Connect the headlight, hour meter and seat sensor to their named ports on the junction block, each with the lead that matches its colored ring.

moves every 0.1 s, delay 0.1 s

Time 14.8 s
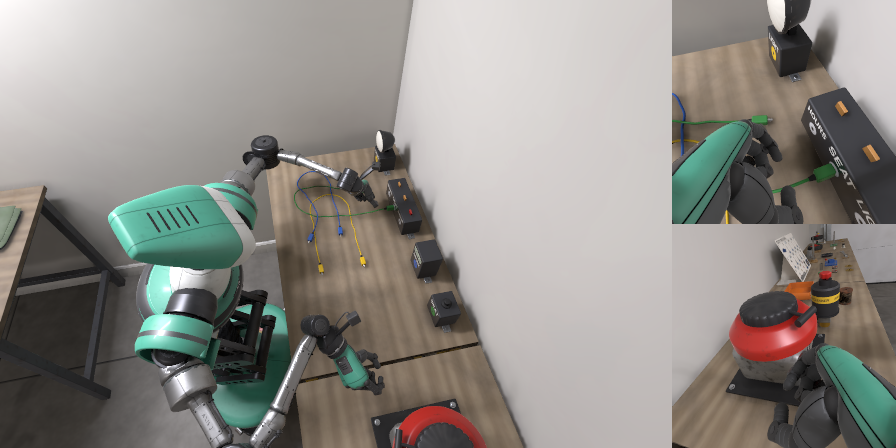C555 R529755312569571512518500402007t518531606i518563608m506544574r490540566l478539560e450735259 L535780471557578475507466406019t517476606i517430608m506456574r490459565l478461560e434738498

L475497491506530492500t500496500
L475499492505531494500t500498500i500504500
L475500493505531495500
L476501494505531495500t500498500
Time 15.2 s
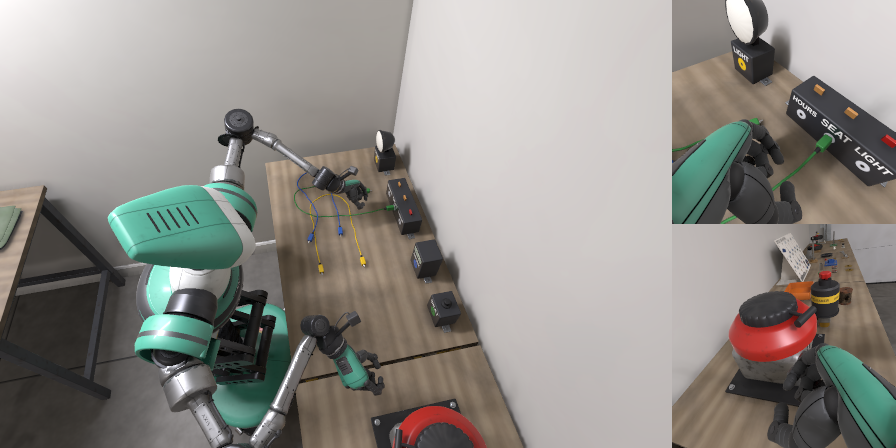C555 R529755311570571512517500402007t518531606i518563608m506544574r490540566l478539560e450735259 L525779466553575459465475410011t517472606i518435608m506456574r490459565l478461560e417712498

L478503494506531495500t500500499i500502499
L479504493506531496500t501492496i502510495m501500498r500500499l501500498
L479505492507531497500t500500499i500502499m501500500r500500501l501500500
L479506492508531497500t501492498i502508497m500500498r500500499l500500499
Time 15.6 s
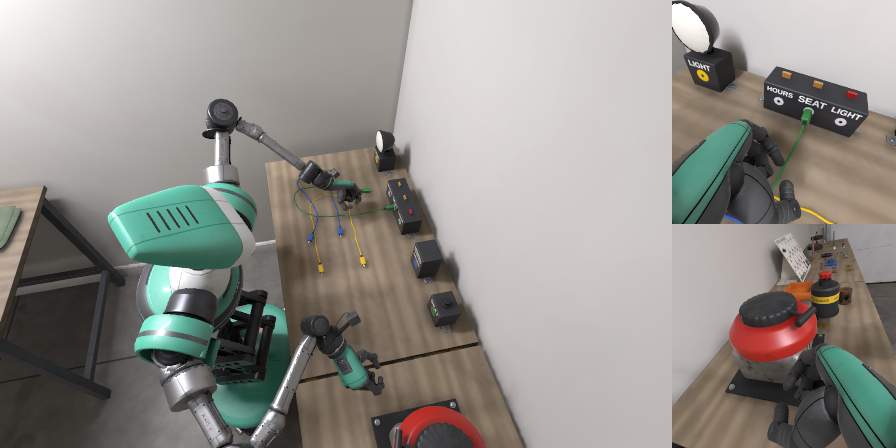C555 R529755312570571512517500402007t518531606i518563608m506544574r490540566l478539560e450735259 L515780463537576446429485431007t518469605i518438607m506457574r490459565l479461559e408699493

L481507491510531498500t500503503i499495503m500500501r500500501l500500501
L482508491511530498500t500502502
L485508492512527499500
L488509493512523498500
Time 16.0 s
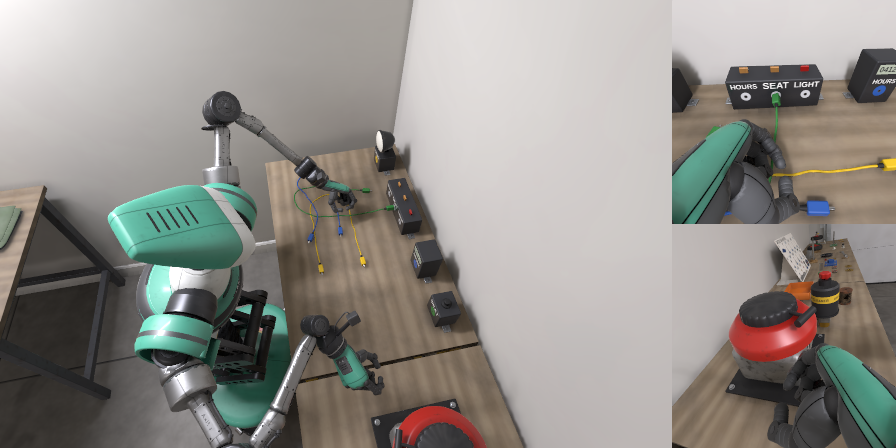C555 R529755312569571512517500402007t518531606i518563608m506544574r490540566l478539560e450735259 L506783460516582445407495465005t518467606i518439607m506457573r490459566l479461559e414686484

L493510496511517498500
L497511498507511499500
L500509500504506500500
L500505500
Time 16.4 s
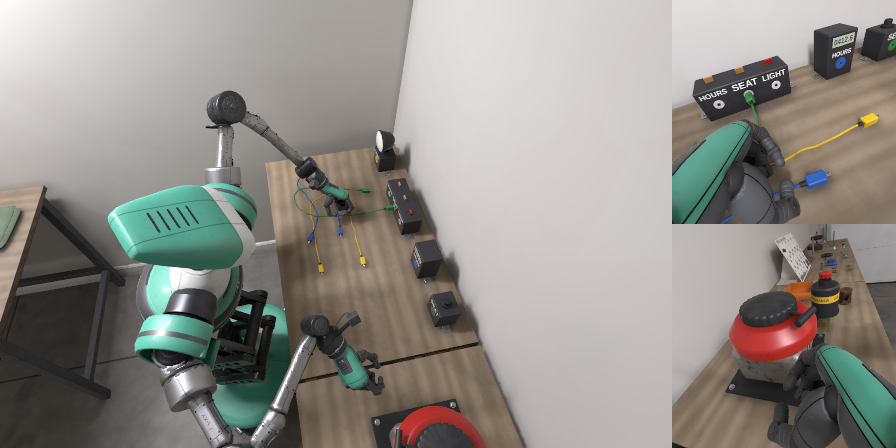C555 R529755312569571512517500402007t518531606i518563608m506544574r490540566l478539560e450735259 L502787458505589455401500489007t518469606i518437608m506457574r490459566l479461560e418684483

hold
hold
hold
L501506495
